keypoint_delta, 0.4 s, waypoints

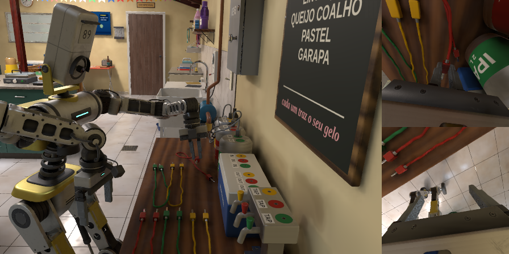R -248 451 711, 0 100 0, -26 0 -97, 110. L 35 454 1114, 16 96 -25, 98 -19 -10, 17. Base. Camera 553, 1 28 96, 100 -2 0

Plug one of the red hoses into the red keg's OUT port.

R500500500 L520440509517500551554497561
